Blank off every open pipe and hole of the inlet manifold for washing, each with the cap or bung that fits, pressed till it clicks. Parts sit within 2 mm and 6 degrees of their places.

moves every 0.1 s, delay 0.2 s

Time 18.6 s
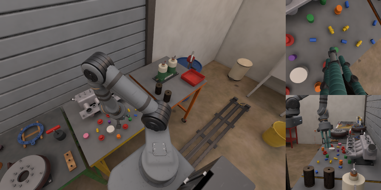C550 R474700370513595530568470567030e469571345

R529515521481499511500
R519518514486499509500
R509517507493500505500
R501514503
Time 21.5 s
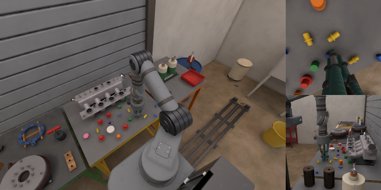C550 R490718380496600502569502572017e499586369

R496477498497503502500
R491472496494507504500
R480472492489512506500
R470475487485516508500
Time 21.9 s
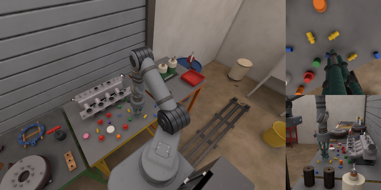C550 R488710380493600499571506570017e499577370

R462478483483518507500
R459480483482518507500
R457481483481518507500
R455482483481517507500
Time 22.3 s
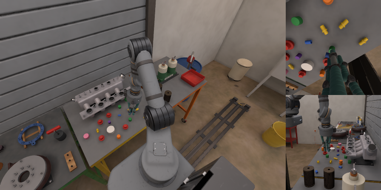C550 R475700374480596481584527548016e495572371

R453482484480516506500
R453483483479516505500
R453484483478516504500
R453484484478515503500
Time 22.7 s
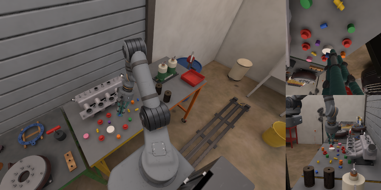C550 R455691367465585461589544515016e489576373

R452484484478514502500
R452485485477514502500
R453486485476513501500
R454487487476511500500
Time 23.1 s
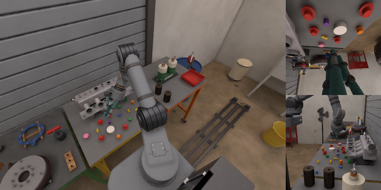C550 R434684360452568445587546481016e481584375

R455490490476510499500
R457495493476509499500
R465502500480508499500
R474509507486506500500
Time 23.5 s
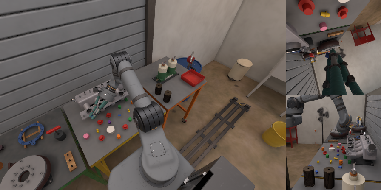C550 R414679355443546432582532453016e471599377

R484511509493503500500
R492511508
R497506505
R499502502
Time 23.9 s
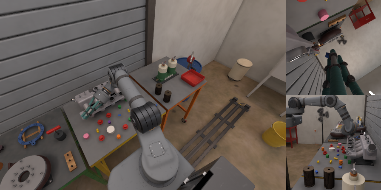C550 R404682357440533427580522444016e468613378

R500501500500501500500
hold
hold
hold
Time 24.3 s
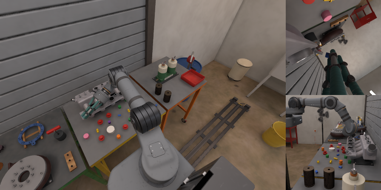C550 R404683358439533428579522443016e468614378

R500500502
R499501503
R498503503500500501500
R497504503
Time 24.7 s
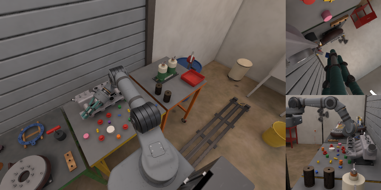C550 R404684359439533428579522443016e468615378

R497504503
R498504503
R498504504
R497504505
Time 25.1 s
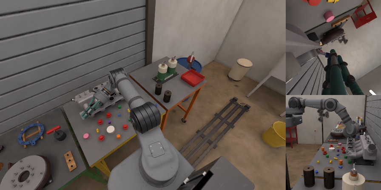C550 R403685360439533428579523443016e467618378

R496504505
R497504505
R497504505
R497504505
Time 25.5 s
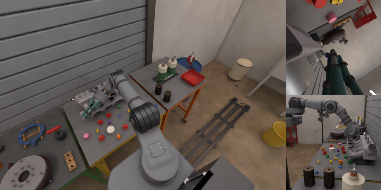C550 R402687362439533428579523443016e467622378

R496505505
R495507507
R494508508
R493509509
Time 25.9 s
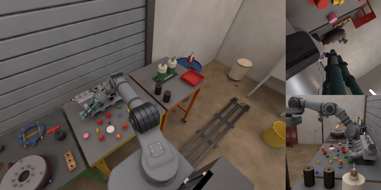C550 R400688363439531427579522444016e466626378

R492511510
R497503503500500500500
hold
R497503503500501499500
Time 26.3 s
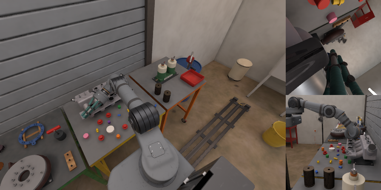C550 R400688363440530426580523444016e466629378

hold
hold
hold
R497502502
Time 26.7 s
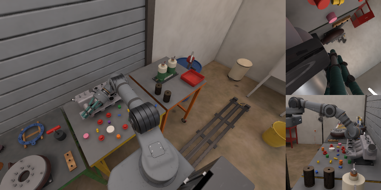C550 R401688363440530426580522444016e467628378

hold
R498502502
hold
hold
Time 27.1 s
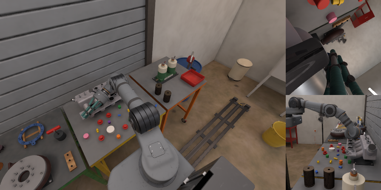C550 R401688362440530426580522444016e467627378

R499501501500500500500
hold
hold
hold
R500500500500500500500
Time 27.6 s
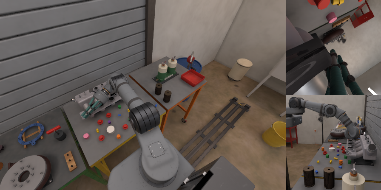C550 R401688362440530426580522444016e467628378

hold
hold
hold
R500500500500500500526
hold
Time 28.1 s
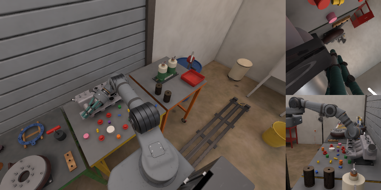C550 R401688362440530426580522444016e467627377

hold
hold
R499502501
hold
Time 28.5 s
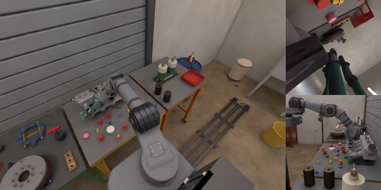C550 R402688362440530426580522444038e467627377

R501499499
R503494495501501499500
R508490492
R518485490500500497500
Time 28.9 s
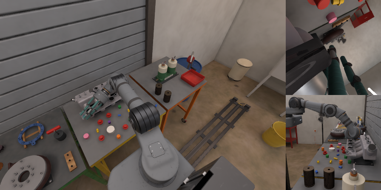C550 R402687361440531426580522444042e467624378

R528485492499500494500
R540492500499500490500
R549501509499499486500
R552507516499499485500
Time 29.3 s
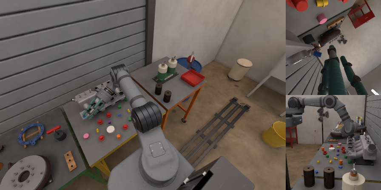C550 R413682359442536427581515443042e473609380

R551511519499500485500
R550513521500501485500
R550514521500501485500
R550515521500501486500
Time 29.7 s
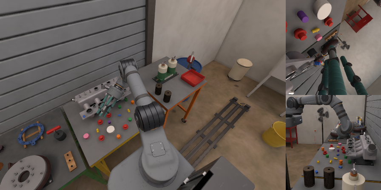C550 R436686366450547427581496442042e485606384

R549516521501501486500
R548517521501502486500
R548518520501502485500
R548520518502503485500
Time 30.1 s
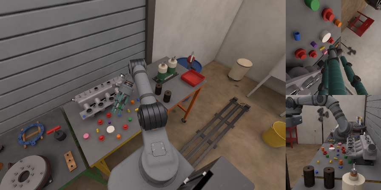C550 R457693375459556429577480439042e496609387

R544522515502503486500
R534524507502502488500
R522523499502502491500
R508518493501501495500
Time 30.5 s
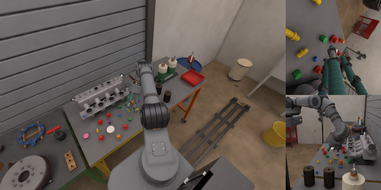C550 R476702381468565431568466436042e504614389

R500512492501500498500
R498506495
hold
hold
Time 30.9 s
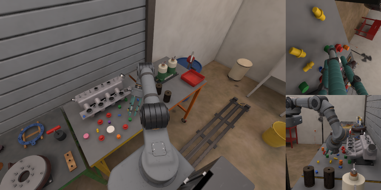C550 R478708378470567432566464434042e504614389

R500500499
R498504496
R496508493499499500500
R496510492
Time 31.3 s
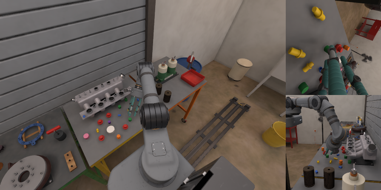C550 R477708377470568433566464434042e504614389

R497509493
R497508492
R497508492
R497506493
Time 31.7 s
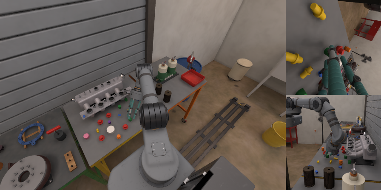C550 R476712374471567432567463435042e502616388

R498504496
hold
hold
hold
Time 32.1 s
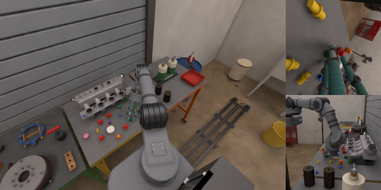C550 R475714372471567432567463435042e501617388

R500500500500500500460
R500500500500500500460
R500500500500500500460
hold
hold
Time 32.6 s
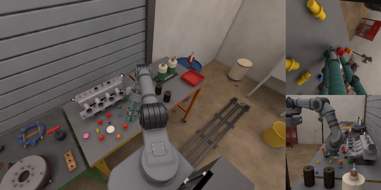C550 R475714372471567432567463435031e501617388

hold
hold
hold
R500496500
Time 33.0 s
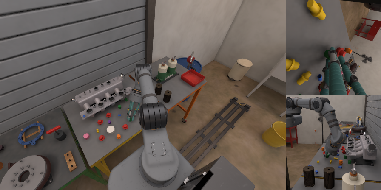C550 R475714372471567432567463435029e501617388

R500490500
R496483500
R490475500
R479471501500500499500
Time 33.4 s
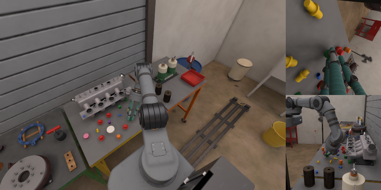C550 R474710372471567432567463435029e501612388

R467472502501501498500
R458476502502502498500
R454480502503503498500
R453482503504504497500
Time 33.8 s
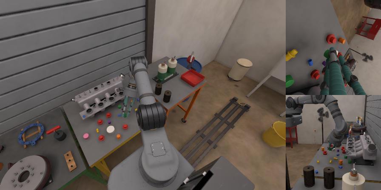C550 R461698373471570434564463433029e491601385

R453483504505505496500
R452484504506506496500
R452485503506507496500
R452486504507507495500
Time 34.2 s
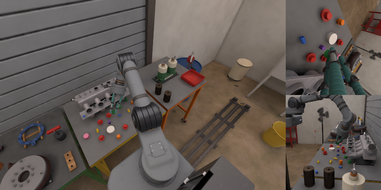C550 R440691374471576441557465426029e477593379

R452487504508508495500
R451487504509509495500
R451487505510510495500
R452487505510510494500
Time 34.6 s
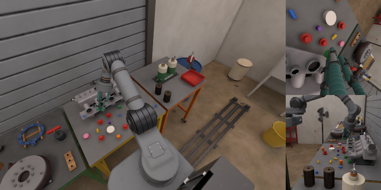C550 R419684376471584454545469416029e464587370

R452488505511511494500
R451488506512513495500
R451488507513514495500
R451489507514514495500
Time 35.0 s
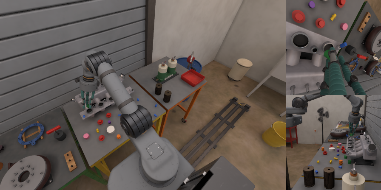C550 R398679378473592472528480406029e451583359

R451490507514515496500
R451491508515517497500
R452492511517518497500
R460496512517517498500
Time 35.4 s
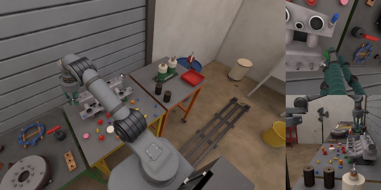C550 R376674381477597497504498400029e437585347

R472503513514514499500
R486508514509509499500
R500510512504504500500
R505508508501501500500
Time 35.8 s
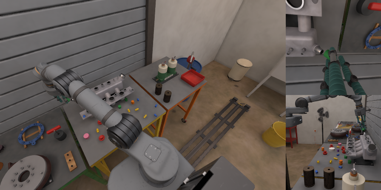C550 R364675387481596520485517403029e426594339

R504504503
hold
hold
R500500500
